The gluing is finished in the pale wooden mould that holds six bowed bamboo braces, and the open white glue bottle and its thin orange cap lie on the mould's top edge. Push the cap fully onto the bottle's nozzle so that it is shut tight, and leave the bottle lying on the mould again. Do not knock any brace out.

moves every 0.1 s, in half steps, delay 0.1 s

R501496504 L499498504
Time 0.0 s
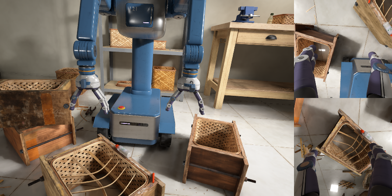C519 R441573420499600500600501492126t500425646i512574647m488574647e440447470 L544572427500600500400499508126t500575645i512426647m488426647e546438462

L501498503
R501498503
hold
hold
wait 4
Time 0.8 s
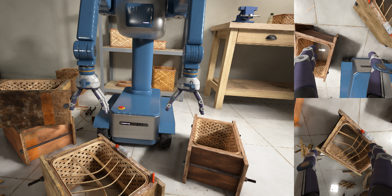C519 R441573420500600500600500492126t500425646i512574647m488574647e440447470 L544572427500600500400500508126t500575645i512426647m488426647e546438462

R501496503500502500500t500501500i500499500m500499500 L500498500t500499500i500501500m500501500
R504488501500510500500t500512500i500488500m500488500 L498494493t500488500i500512500m500512500
R506480500498520499500 L496490482498500499500
R510464495499540497500t500511499i500489499m500489499 L491484461t500489500i500511500m500511500
R513452492501556498500t500507499i500490499m500490499 L485478446497498497500t500493499i500511499m500511499
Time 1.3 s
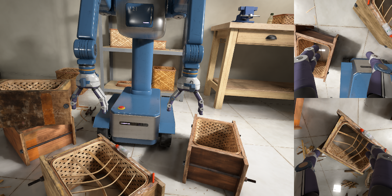C519 R442571419500600500599500485113t500434646i512564647m488564647e441446470 L543571425500600500400500508113t500566646i512435647m488435647e546438462

R516444491501566498500t500506500i500489500m500489500 L480470438t500494500i500511500m500511500
R517442493501572498500t500506500i500488500m500488500 L477464434496498499500t500494500i500511500m500511500
R517438493501576498500t500506500i500488500m500488500 L473460433496498499500t500494500i500512499m500512499
R517438495501574496500t500507500i500488500m500488500 L470460441t500493500i500512496m500512496
R517438495501574496500t500508500i500488500m500488500 L468456442496500499500t500492500i500512491m500512491
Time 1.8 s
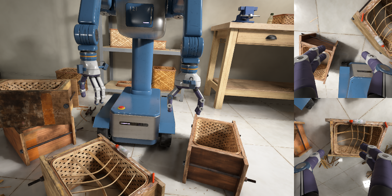C519 R446557417501600500573499432087t500444646i512548647m488548647e444436472 L538564408502600498400502507088t500556646i512451647m488451647e541440462

R518440498503572497500t500509500i500488500m500488500 L466454447t500491500i500514485m500514485
R518438498503574497500t500509500i500488500m500488500 L461450450496500501500t500491497i500511488m500511488
R517440500503574497500t500509500i500488500m500488500 L460450456t500491493i500510492m500510492
R516440502503574497500t500509500i500490500m500490500 L457446459497500501500t500491490i500510497m500510497
R518440504503574497500t500511500i500495500m500495500 L456444463497500503500t500488486i500512499m500512499
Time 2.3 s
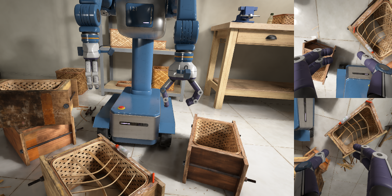C519 R450542415503600500514500401058t500456646i512531647m488531647e447425476 L529552393502600496400503506056t500543643i512470631m488470631e535442462

R517440506503574497500t500512500i500496500m500496500 L454442469t500489490i500510500m500510500
R517440506503574497500t500512500m500498500 L454440473497500503500t500491494i500505500m500505500
R516444508505570498500t500503499i500495499m500495499 L455440482t500494498i500503500m500503500
R516448508505564498500t500512496i500489497m500489497 L459444490497502501500t500495500
R513462507503548499500t500505499i500497499m500497499 L470458500t500493500
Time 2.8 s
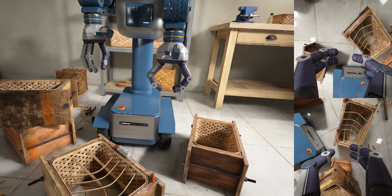C519 R454527415506600500450503414036t500471646i512524647m488524647e450416482 L516538382501600494400501506029t500528630i512482631m488482631e530445462

R508474507503532499500t500513497i500493498m500493498 L482472508t500493500i500501500m500501500
R504488506t500498502i500506502m500506502 L493486513499500502500t500494500
R503494503501504498500t500496502 Lt500499499
Lt500497498i500503499m500503499
Lt500498500i500500501m500500501
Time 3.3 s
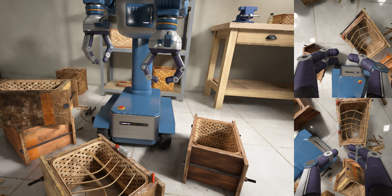C519 R456521416507600501429505430027t500477645i512521646m488521646e451413484 L511532380500600494400500507020t500520630i512483630m488483630e528448462

Lt500497499i500502499m500502499
Lt500499501i500499501m500499501
R502498507 Li500499500m500499500
hold
R502496507
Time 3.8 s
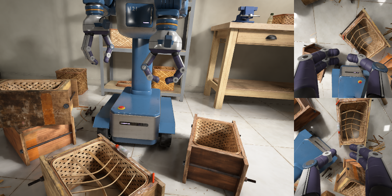C519 R456521416507600501429505430032t500475646i512524647m488524647e451412484 L511532380500600494400500507017t500518629i512484631m488484631e528448462

hold
hold
hold
R501500504
R501506504e488536479 L503502520e503560497
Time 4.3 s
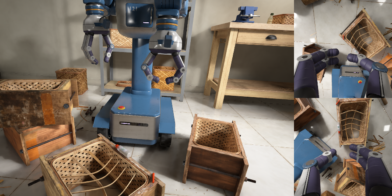C519 R456521417507600501429505430032t500475646i512524647m488524647e451412484 L512532380500600494400500507018t500518629i512483631m488483631e528448462

R501512503e488544479 L503510520e503568497
R503520503e488552479 L502520518e503576497
R503528503e488560479 L502526518e503584497
R501536504e488568479 L504532518e503592497
R501542504e488572479 L504538518e503596497
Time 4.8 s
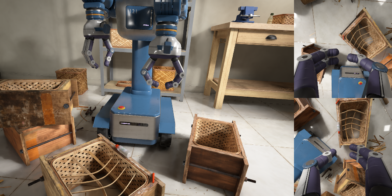C519 R456526417507600501429505430032t500475646i512524647m488524647e451417484 L511536380500600494400500507018t500518629i512483631m488483631e528453462

R501546504e489574477 L504546518e503602497
R501546503e489574477 L502546518e503602497
R501544503e488574479 L502544518e503600497
R501544503e490574480 L504542518e503596497
R503542503e490572480 L503540520e503594499
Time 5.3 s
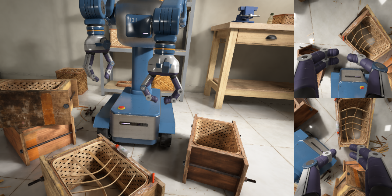C519 R456538417507600501429505430032t500475646i512524647m488524647e451429483 L511549380500600494400500507018t500518629i512483631m488483631e528466462

R501536503e490568481 L504534518e503588499
R501538504e490568481 L504534518e503588499
R501536504e490568481 L504534518e503586499
R501538503e490568481 L502538518e503588499
R501538503e490568481 L502536518e503588499
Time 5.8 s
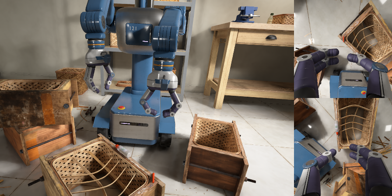C519 R456549417507600501429505430032t500475646i512524647m488524647e451440483 L512560380500600494400500507018t500518629i512483631m488483631e528478462

R501538504e492568482 L504534518e503584499
R501542504e492570482 L504538518e503588499
R501540503e492570482 L504538518e503588499
R501542503e492570482 L502540518e503588499
R501540503e492570482 L504540518e503586499
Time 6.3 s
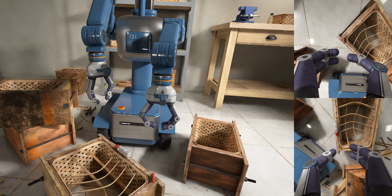C519 R456560417507600501429505430032t500475646i512524647m488524647e451451483 L511571380500600494400500507018t500518629i512483631m488483631e528489462

R501542503e492570482 L504542518e503590499
R501542503e492570482 L504540518e503588499
R501540504e492568482 L502538518e503584499
R501540504e492568482 L502538518e503584499
R501540504e491568484 L503538516e503584499
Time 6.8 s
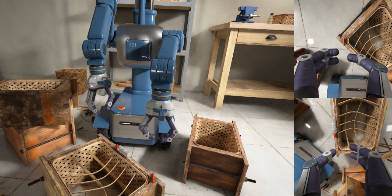C519 R456572416507600501429505430032t500475646i512524647m488524647e451463483 L511583380500600494400500507018t500518629i512483631m488483631e528501462

R501542503e491570484 L505540517e503584499
R501542503e493570485 L503538516e503584499
R501544503e492570482 L503542516e503588499
R501540503e493568483 L503540516e503584499
R501540503e493566485 L505538517e503580499
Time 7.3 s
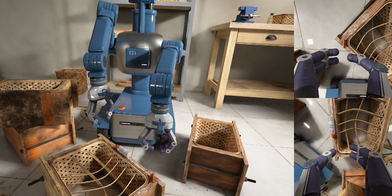C519 R456583417507600501429505430032t500475646i512524647m488524647e451475483 L511594380500600493400500507018t500518629i512483631m488483631e528514462

R501542504e493568485 L503538516e503580499
R501546504e492570482 L503542516e503584499
R501540503e493566485 L503540516e503582499
R499538502e493566485 L503538516e503580499
R499540502e493568485 L503540516e503580499
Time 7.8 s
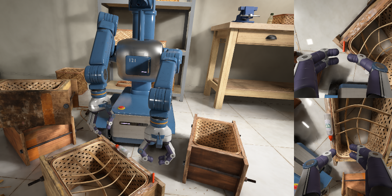C519 R456595417507600501429505430032t500475646i512524647m488524647e451486483 L511606380500600494400500507018t500518629i512483631m488483631e528526462

R501540503e493566485 L504536514e503576499
R501532503e494560487 L504528514e503568499
R501524503e493554489 L504522514e503560499
R501516503e494544487 L503516516
R501510503e493534485 L501508515
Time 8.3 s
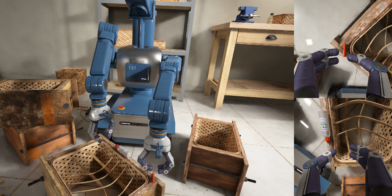C519 R456604417507600501429505430032t500475646i512524647m488524647e451497483 L512615380500600493400500507018t500518629i512483631m488483631e528536462

L502500513
hold
hold
hold
L499512515496502501500
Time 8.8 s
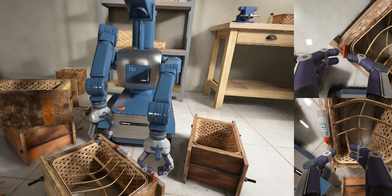C519 R456606417507600501429505430032t500475646i512524647m488524647e451498483 L511617380500600493400500507018t500518629i512483631m488483631e528537462

L498524516493502502500
L498526516
L502522513t500495500i500505500m500505500
L501516509
L501510509t500495500i500505500m500505500
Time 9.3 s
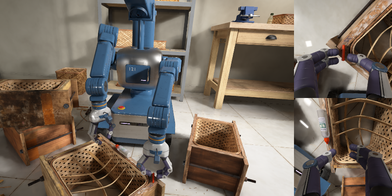C519 R456606417507600501429505430032t500475646i512524647m488524647e451498483 L511622381499600491400500508016t500517629i512484631m488484631e527535462

R499496502 L502506511t500496500i500505500m500505500
R499494502 L502502511t500497500i500505500m500505500
R501494503 Lt500497500i500505500m500505500
R501494503 Lt500496500i500505500m500505500
L502496511t500500499i500501499m500501499
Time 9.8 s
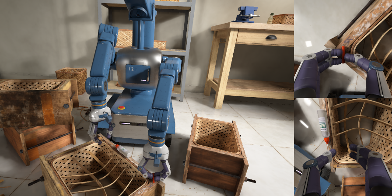C519 R456605417507600501429505430032t500475646i512524647m488524647e451498484 L511624381499600491400500508003t500512630i512491631m488491631e527537462

L502494511t500498497i500502498m500501498
L501488509m500501498
L501482509t500496498i500503499m500503499
L503480510
L502480511
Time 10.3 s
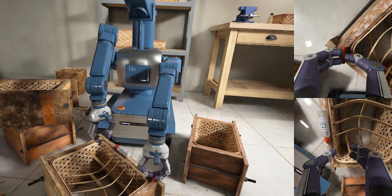C519 R456605417507600501429505430032t500475646i512524647m488524647e451498484 L511623381499600491400500508002t500511629i512492630m488492630e527536462

L502482511
L501482509t500496498
L501484509i500503498
L501488509
L501490509
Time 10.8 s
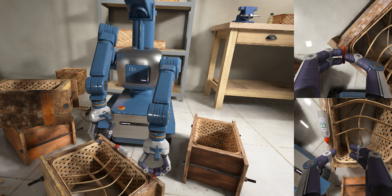C519 R456605416507600501429505430032t500475646i512524647m488524647e451498484 L511619381499600491400500508002t500511630i512492631m488492630e527532463

L501490509
L501490509
hold
hold
hold
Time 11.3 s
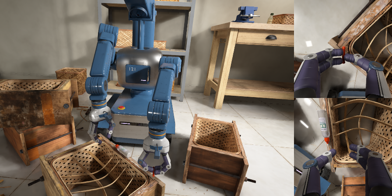C519 R456605417507600501429505430032t500475646i512524647m488524647e451498484 L511617381499600491400500508002t500511630i512492631m488492630e527531463

L503496510
hold
L502494507
R501500503 L501492509
Re494518481 L501488509e501522496
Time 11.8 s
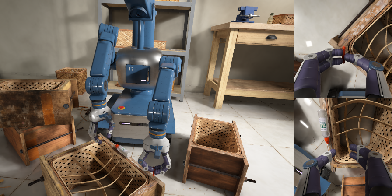C519 R456605417507600501429505430032t500475646i512524647m488524647e451498484 L511617381499600491400500508002t500511630i512492631m488492630e527530463

L501482509
Re493514478 L501480509e501518496
Re491514478 L503478510e501514496
Re492510476 L502470507e501508496
Re492510476 L502468507e502508494
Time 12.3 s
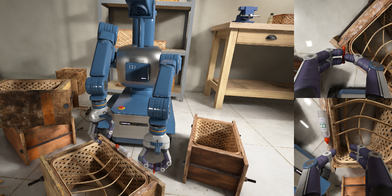C519 R456605417507600501429506430032t500475646i512524647m488524647e451496482 L511613381499600490400500508002t500511630i512492631m488492630e527526463

Re492510476 L501466509e501506496
Re490512475 L501464509e501504496
Re490510475 L501460509e501500496
R501500504e490510475 L501458509e501498496
Re490510475 L501454509e502496494
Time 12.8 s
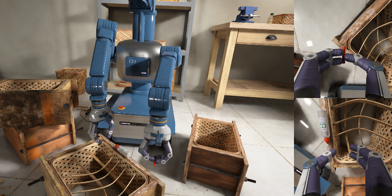C519 R456605416507600501429506430032t500475646i512524647m488524647e450492479 L511604381499600490400500508002t500511630i512492631m488492630e527516463

Re490512475 L501452509e502496494
Re489512477 L501452509e502496494
Re489512477 L501452509e502494494
Re489514477 L501450509e502494494
Re488516479 L503452510e502496494
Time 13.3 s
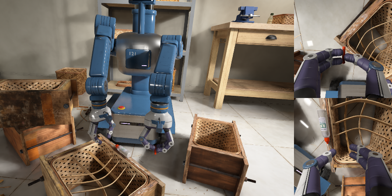C519 R456605417507600501429506430032t500475646i512524647m488524647e449488475 L511592381499600490400500508002t500511630i512492631m488492630e527504463

Re488516481 L503450510e502494494
Re487518483 L502452511e502496494
Re489518483 L500452511e502498494
Re488520485 L500454511e502502494
R501496503e489522488 L501454509e503504497
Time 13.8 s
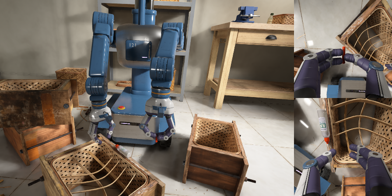C519 R456605417507600501429506430032t500475646i512524647m488524647e448486472 L511580381499600490400500508002t500511630i512492631m488492630e527491463

Re489522490 L503456510e502506494
R501496504e491524490 L502460511e502508494
Re490524492 L500462511e503510497
Re489528494 L500466511e503516497
L501468509e502518494
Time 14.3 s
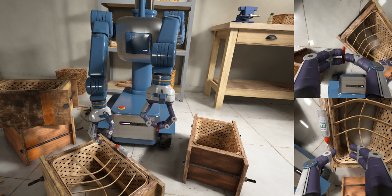C519 R456605417507600501429506430032t500475646i512524647m488524647e446484471 L511569381499600491400500508002t500511630i512492631m488492630e527481463

L503470510
Re492528497 L502474511e502526494
R501496504 L502482513
Re492528497 L500482511e503532497
L500486511
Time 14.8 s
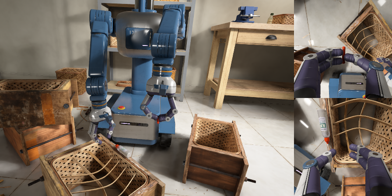C519 R456605417507600501429505430032t500475646i512524647m488524647e446483470 L511563381499600491400500508002t500511630i512492631m488492630e527475463

hold
L502496511
hold
hold
hold
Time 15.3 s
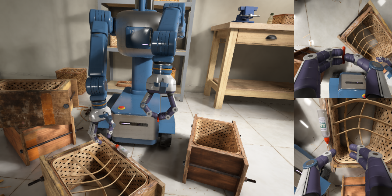C519 R456605417507600501429505430032t500475646i512524647m488524647e446483470 L511562381499600491400500508002t500511630i512492631m488492630e527474463

hold
R509498503
R519502500
R534510499498500499500
R549514498496500499500
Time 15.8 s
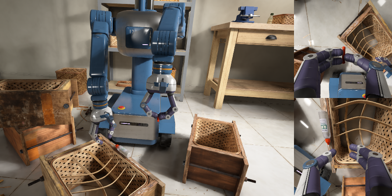C519 R458606416507600501429505430032t500475646i512524647m488524647e447484470 L511562381499600491400500508002t500511630i512492631m488492630e527473463

R559516500
R561514501497500497500
R559512502
R558510504497500497500
R542506507497502497500
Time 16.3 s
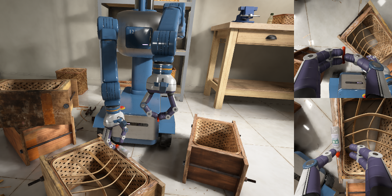C519 R472610415508600499429505430032t500475646i512524647m488524647e454492472 L511562381499600491400500508002t500511630i512492631m488492630e527473463

R530502506
R513498505
hold
R500496506
hold
